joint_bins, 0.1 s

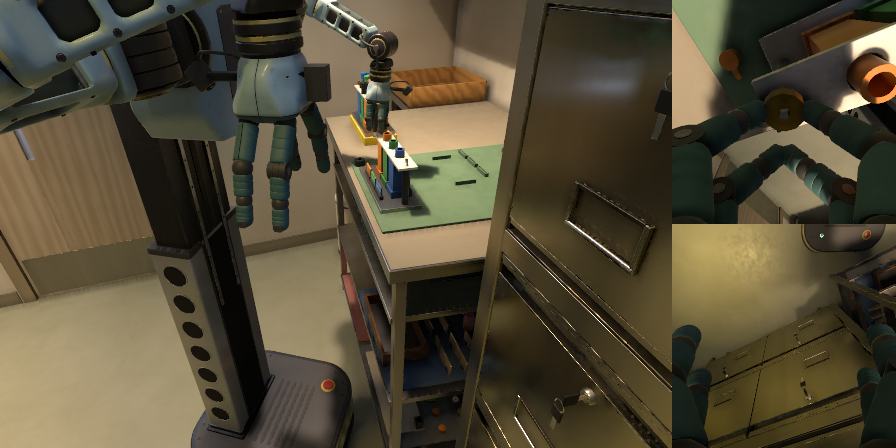R joints 96 94 -73 136 -73 106 134, 303 -329 1209, 0 0 -100, 0 100 0, 112, tips 19 -66 131, 19 66 131, -19 66 131, -19 -66 131. L joints 64 117 -92 128 -96 67 -76, 231 463 1007, -9 0 -100, 4 -100 0, 20, tips 19 18 129, 19 -18 130, -19 -5 130, -19 4 130. Torso joints 839. Base. Camera 477 -694 1402, -27 81 -52, 96 28 -6

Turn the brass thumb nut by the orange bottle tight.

128 128 128 128 128 128 128 255 128 128 128 128 128 128 128 128 128 128 128 128 127 128 128 128 126 128 109 13 128 128 128 128 128 128 128 128 128 128 128 128 128 128 128 128
